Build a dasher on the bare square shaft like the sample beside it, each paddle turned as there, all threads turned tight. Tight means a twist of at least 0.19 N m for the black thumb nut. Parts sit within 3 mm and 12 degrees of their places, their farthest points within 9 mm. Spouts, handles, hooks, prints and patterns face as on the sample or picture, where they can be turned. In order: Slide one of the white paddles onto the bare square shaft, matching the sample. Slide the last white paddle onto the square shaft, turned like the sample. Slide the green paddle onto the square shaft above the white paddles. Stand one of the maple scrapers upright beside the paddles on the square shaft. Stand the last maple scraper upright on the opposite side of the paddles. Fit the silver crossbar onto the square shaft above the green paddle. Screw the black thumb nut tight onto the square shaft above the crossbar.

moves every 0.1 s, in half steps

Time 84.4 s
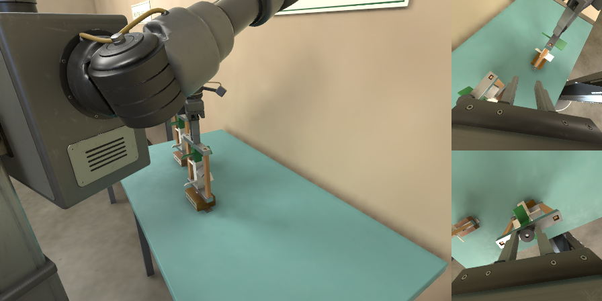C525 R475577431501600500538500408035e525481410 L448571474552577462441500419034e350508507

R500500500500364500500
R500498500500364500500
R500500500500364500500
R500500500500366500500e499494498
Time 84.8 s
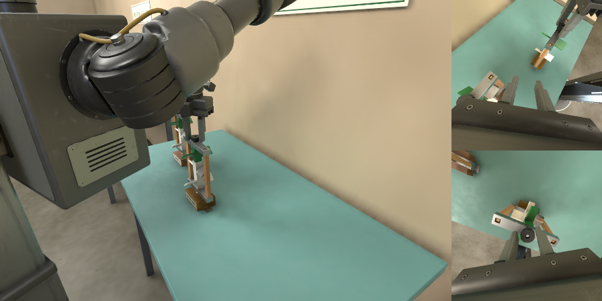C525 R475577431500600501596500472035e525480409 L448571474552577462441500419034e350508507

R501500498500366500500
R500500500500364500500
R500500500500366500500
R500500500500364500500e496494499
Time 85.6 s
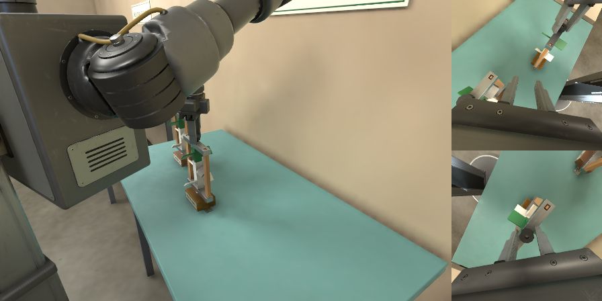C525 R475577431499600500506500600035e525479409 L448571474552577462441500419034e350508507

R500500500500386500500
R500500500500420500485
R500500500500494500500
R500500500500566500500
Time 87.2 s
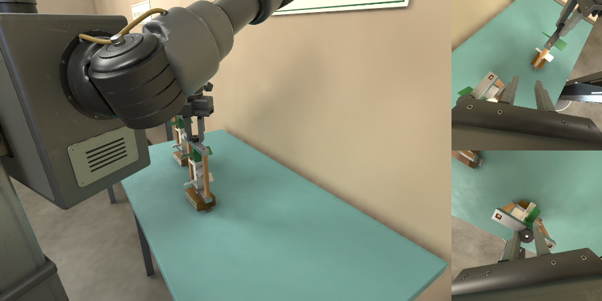C525 R475577431501600500593499463027e525480409 L448571474552577462441500419034e350508507

R499500502501624502500e500504500
R498500501502624501500
R498500499502624501500
R498500499504624501500
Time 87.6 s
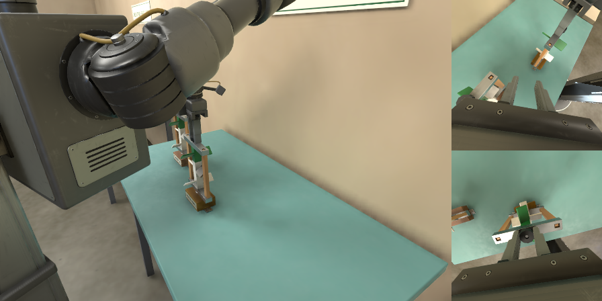C525 R475577431501600499545499411027e524480410 L448570474552577462441500419034e350508507

R500500500504626501500e505504497
R499500502502624501500
R499500502502624501500
R499500502502624499500
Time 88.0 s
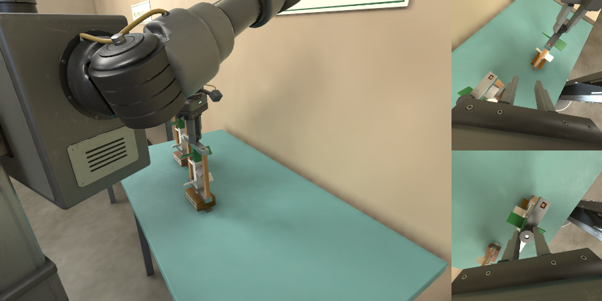C525 R475577430501600499465499406027e525481410 L448571474552577462441500419034e350508507

R499500502502626499500e504502499
R502500501502622499500
R502500501502606499500
R502500501502584499500
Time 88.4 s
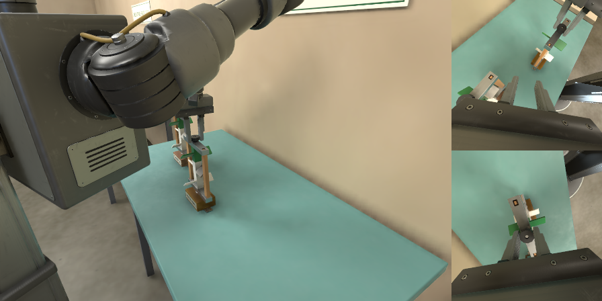C525 R475577431500600499408499460027e526483410 L448571474552577462441500419034e350508507

R502500501502550499500
R500500500501522498500
R500500500
hold
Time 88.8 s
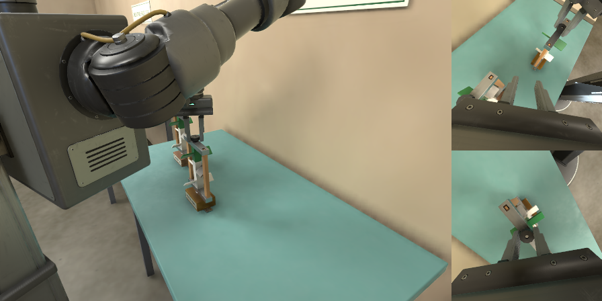C525 R475577431500600499400500490027e527483410 L448571474552577462441500419034e350508507

hold
R500500500501450498510e496490501
R502500501501400498508
R502500501501368498500
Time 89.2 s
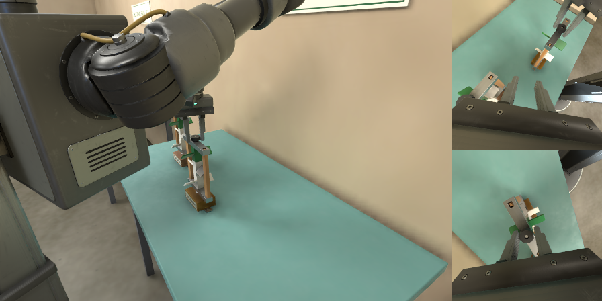C525 R475577431500600499404500472031e526482410 L448571474552577462441500419034e350508507

R500500500500364500500e494490500
R500500500500364500500
R500500500500366500500
R500500500500364500500
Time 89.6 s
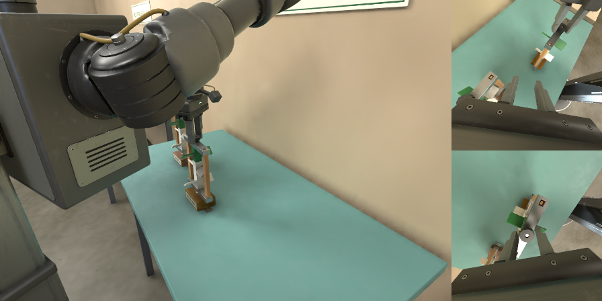C525 R475577431501600500472500404035e525481410 L448571474552577462441500419034e350508507

R500500500500364500500e496492499
R500500500500364500500
R500498500500366500500
R501500498500366500500
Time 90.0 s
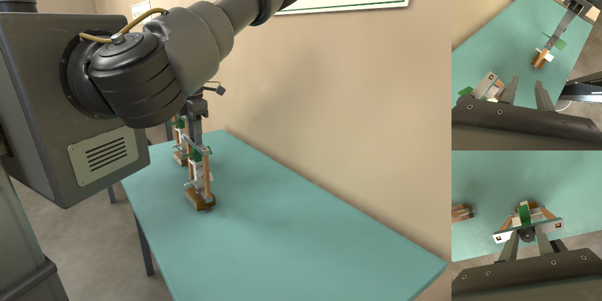C525 R475577431501600500548500412035e525480410 L448571474552577462441500419034e350508507

R501500498500364500500e499494498
R500500500500366500500
R499498502500364500500
R500500500500364500500
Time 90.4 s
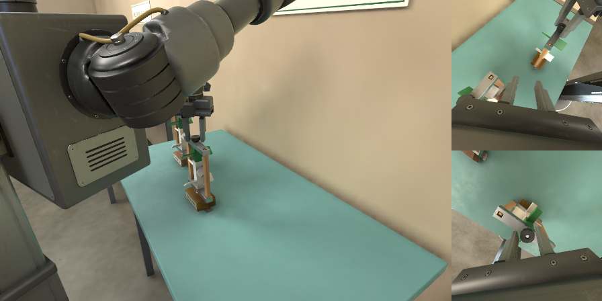C525 R475577431500600501600500494035e525480409 L448571474552577462441500419034e350508507

R500500500500364500500e499496498
R500500500500364500500
R500500500500364500500
R498500499500366500500e498494499
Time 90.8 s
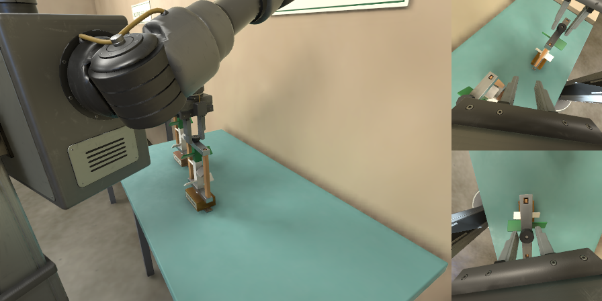C525 R475577431500600501567500574035e525479409 L448571474552577462441500419034e350508507

R501500498500366500500
R500498500500366500500
R501500498500368500485
R500500500500388500500e496494499
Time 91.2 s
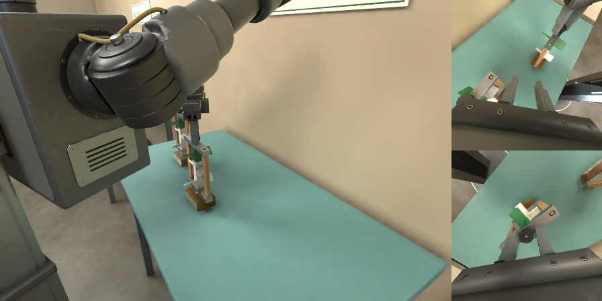C525 R475577431499600500485500599035e525479409 L448571474552577462441500419034e350508507

R501500498500412500500
R500500500500448500500
hold
hold
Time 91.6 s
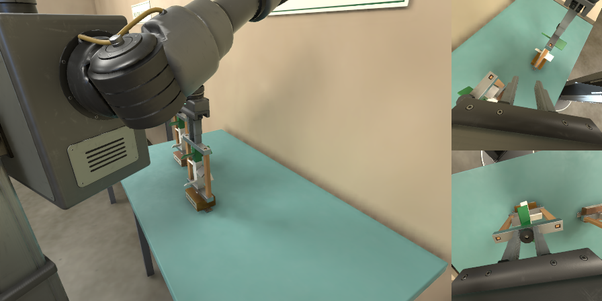C525 R475577431499600500447500584027e525478408 L448571474552577462441500419034e350508507

hold
hold
hold
R500500500500550500500
R500500500500600500500
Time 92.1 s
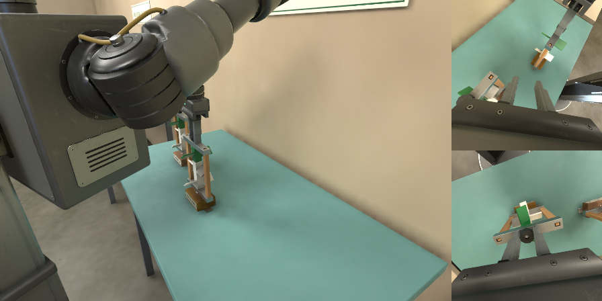C525 R475577431499600500463500593027e525478409 L448571474552577462441500419034e350508507

R500500500500630500500e500502500
R500500500500634500500
R500500500500636500500
R500500500500636500500
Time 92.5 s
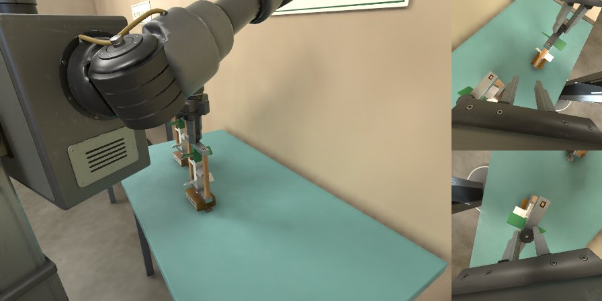C525 R475577431500600500549500587027e525479409 L448571474552577462441500419034e350508507

R500500500502636501500e499500502
R500500500502636501500
R498500499502636501500
R498500499502634501500
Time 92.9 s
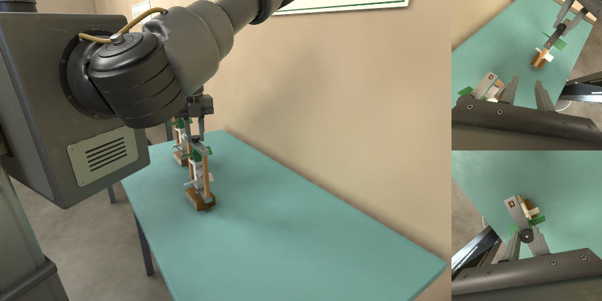C525 R475577431501600501599499517027e525479409 L448571474552577462441500419034e350508507

R500500500502636501500e500502500
R500500500502636501500
R500500500502636501500
R499500502502636501500e502502501
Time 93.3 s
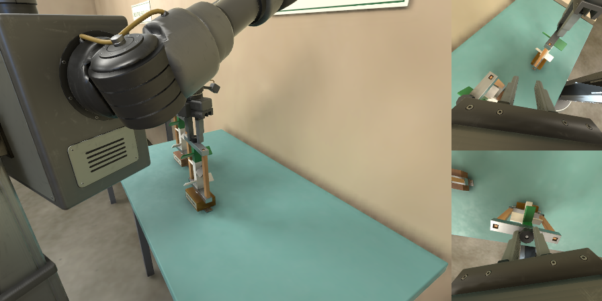C525 R475577431501600500575499434027e525480410 L448571474552577462441500419034e350508507

R499500502502636501500
R499500502502636501500
R498500499502636501500e504504499
R500500500504636501500
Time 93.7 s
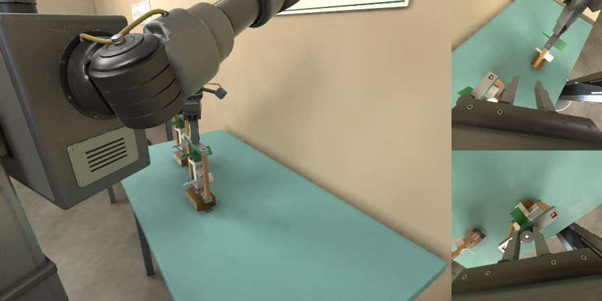C525 R475577431501600499495499400027e525481410 L448571474552577462441500419034e350508507

R500500500502636499500
R499500502502636499500
R499500502502636499500e502502501
R500500500502632499500
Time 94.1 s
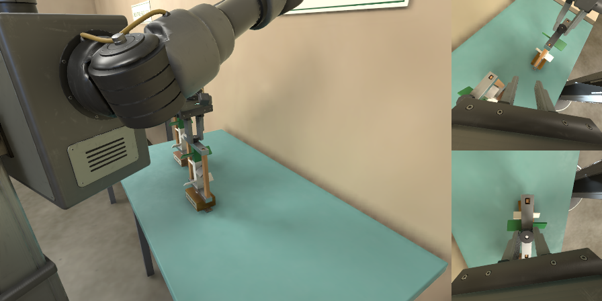C525 R475577431500600498426499433027e526482410 L448571474552577462441500419034e350508507

R500500500502614499500
R500500500502588499500
R502500501502552499500
hold
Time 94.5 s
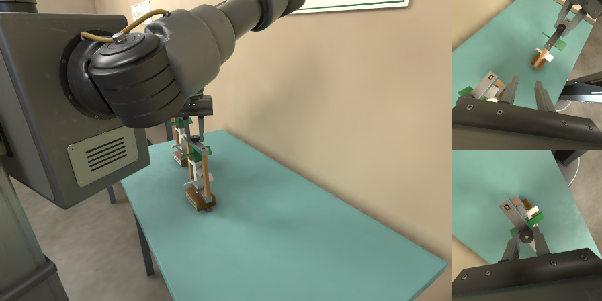C525 R475577430500600499401500488027e526483410 L448571474552577462441500419034e350508507

hold
R500500500501500498500
hold
hold
R502500501501454498510e494490500
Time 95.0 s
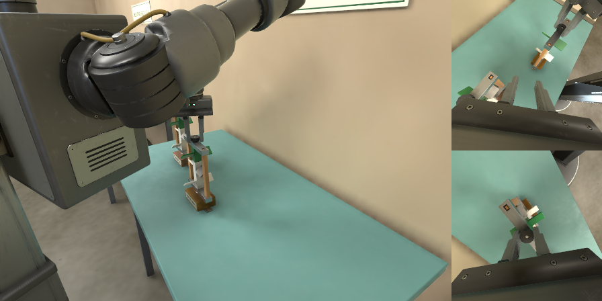C525 R475577430500600499401500488027e527483410 L448571474552577462441500419034e350508507

R502500501500406500508
R502500501500376500500
R500500500501374498500
R500500500501372498500e493490502
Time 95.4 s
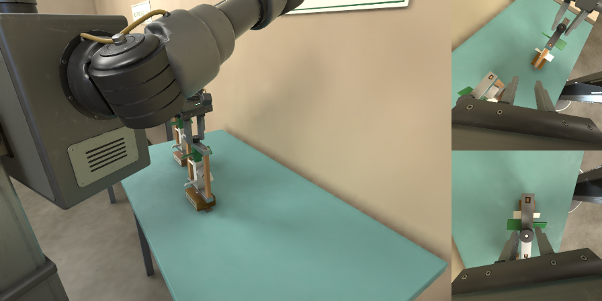C525 R475577431501600499438500421035e526483410 L448571474552577462441500419034e350508507

R500498500500372500500
R500498500500372500500
R500500500500372500500e496492499
R500500500500372500500
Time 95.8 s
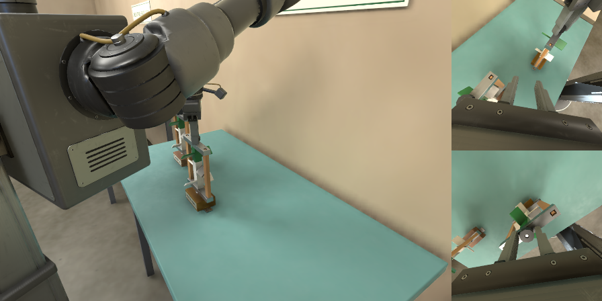C525 R475577431501600500518500402035e525481410 L448571474552577462441500419034e350508507

R500500500500372500500
R500500500500372500500
R500500500500372500500e496494499
R500500500500372500500
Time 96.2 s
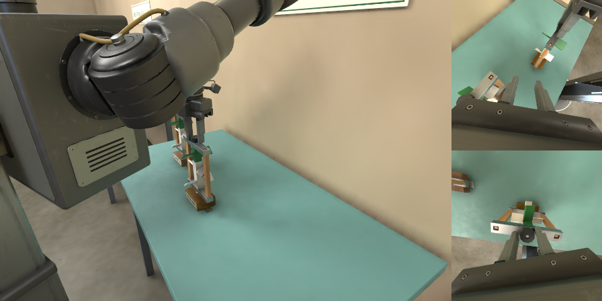C525 R475577431501600501586500448035e525480409 L448571474552577462441500419034e350508507

R500500500501372498500
R500500500500372500500
R500500500500374500500e499496498
R500500500500372500500
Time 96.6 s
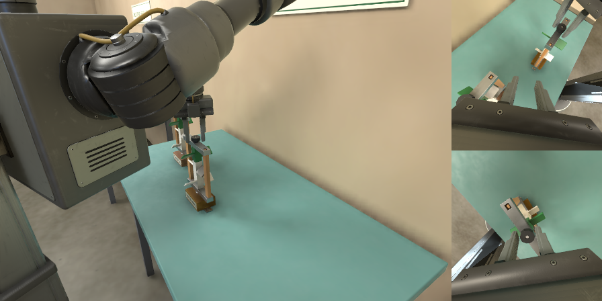C525 R475578431500600501595500530035e525480409 L448571474552577462441500419034e350508507

R500500500500372500500
R498498499500374500500
R500498500500374500500e499494498
R501500498500372500500
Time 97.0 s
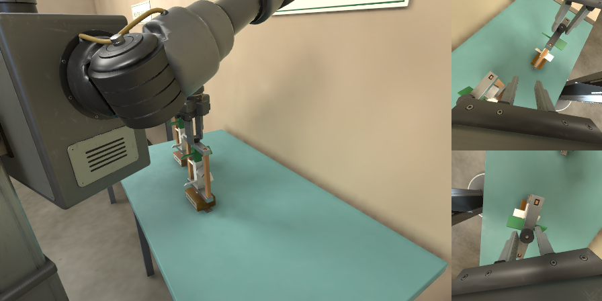C525 R475577431499600501541499591035e525479409 L448571474552577462441500419034e350508507

R500500500500376500486
R498500499498392499500
R500500500500414500500
R500500500500448500500e496494499
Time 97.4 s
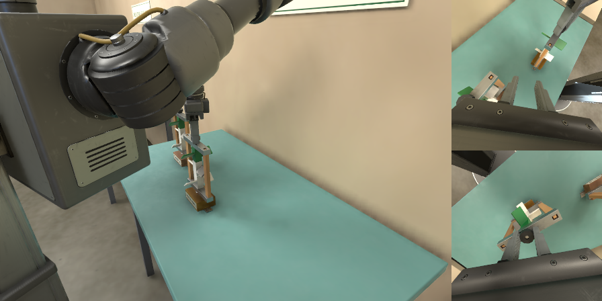C525 R475577431499600500475500597027e525479409 L448571474552577462441500419034e350508507

hold
R500500500
R500500500500500500493
hold
R500500500500500500504
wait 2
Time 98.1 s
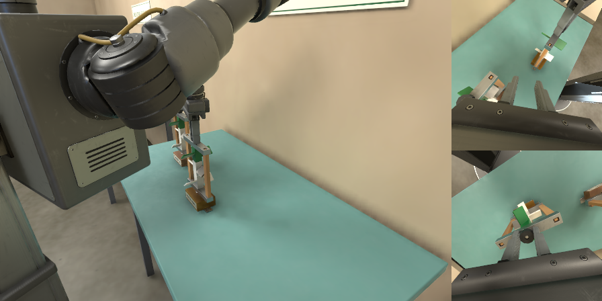C525 R475577431499600500471500596027e524478409 L448571474552577462441500419034e350508507

R501500498500548500500
R500500500500594500500
R500500500500624500500
R500500500500626500500e499500502
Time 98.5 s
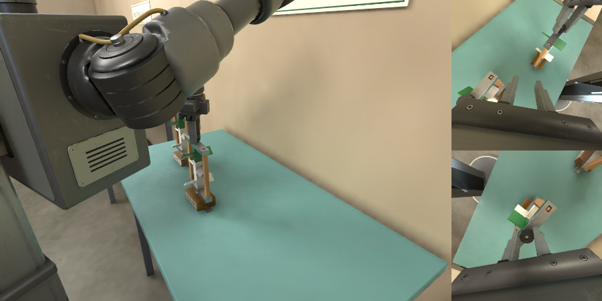C525 R475577431499600500529500596027e525479409 L448571474552577462441500419034e350508507

R500500500502628501500
R500500500502628501500
R500500500500628500500
R500500500500624500500e500500500
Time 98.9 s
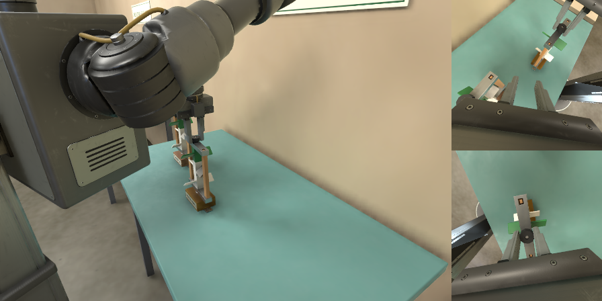C525 R475577431500600501590499543027e525480409 L448571474552577462441500419034e350508507

R500500500500472500500
R498500499500426500500
hold
hold
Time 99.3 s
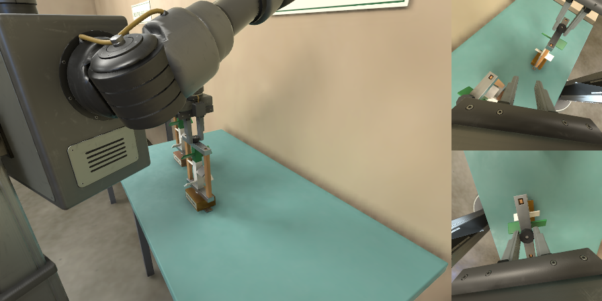C525 R475577431500600501579499561027e525480409 L448570474552577462441500419034e350508507

hold
R500500500500516500500
R501500498500534500500
R501500498500546500500
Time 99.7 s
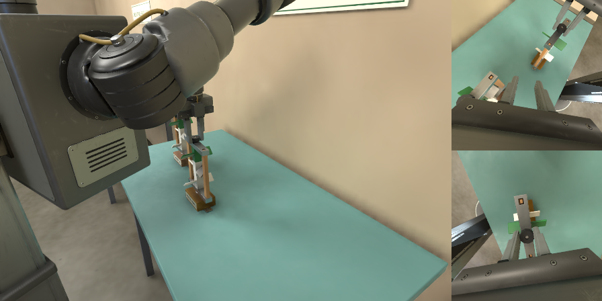C525 R475577431500600501587499550027e525480409 L448571474552577462441500419034e350508507

R500500500500544500500
R500500500500532500500
hold
hold
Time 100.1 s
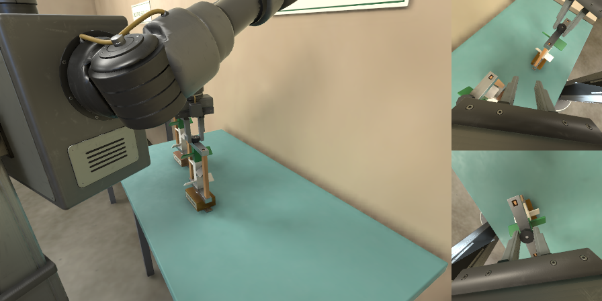C525 R475577431500600501593499536027e525480409 L448571474552577462441500419034e350508507

hold
R500500500500504500512
hold
hold
hold
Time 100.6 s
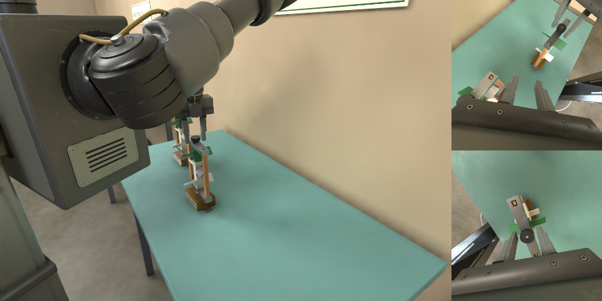C525 R475577431500600501594499534039e525480409 L448571474552577462441500419034e350508507

hold
hold
R501488498500500500504
R501470498500500500515
R500444500
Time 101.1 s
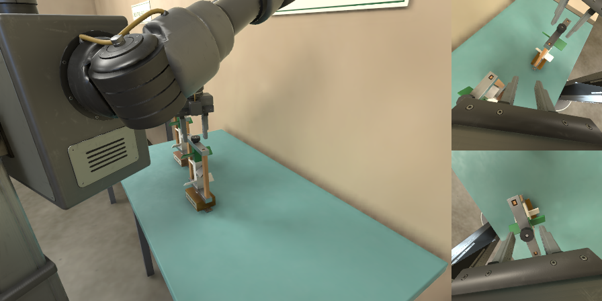C525 R475575431500600501594499534054e525478408 L448571474552577462441500419034e350508507

R498424499500500500510
R501414498e495434461
R501420498e493438460
R500444500
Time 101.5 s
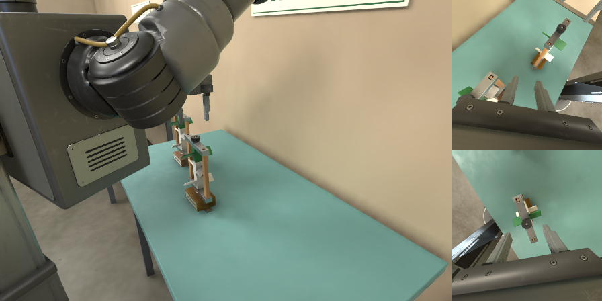C525 R475562431500600501594499534064e525467401 L448570474552577462441500419034e350508507

R500470500
R500488500
R500496500500500500503
hold
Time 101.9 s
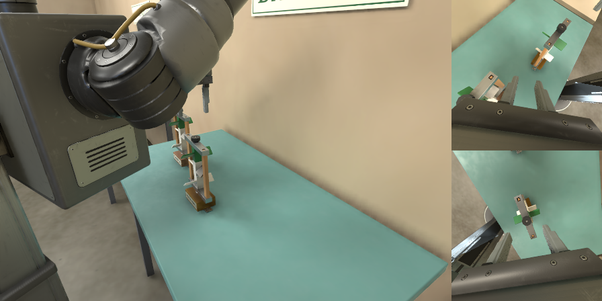C525 R475556431500600501594499534064e524464399 L448571474552577462441500419034e350508507

hold
hold
hold
hold
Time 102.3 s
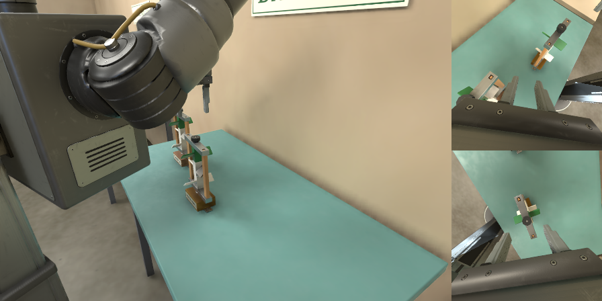C525 R475556431500600501594499534067e524464399 L448571474552577462441500419034e350508507

hold
hold
hold
hold
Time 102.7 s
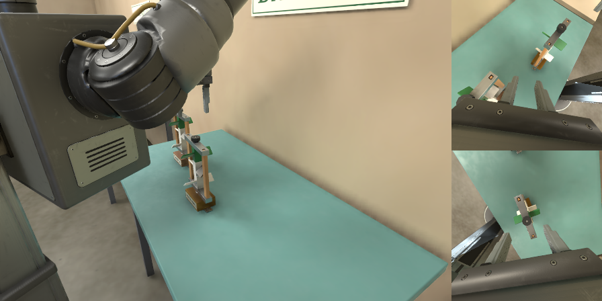C525 R475556431500600501594499534067e524464399 L448571474552577462441500419034e350508507

done
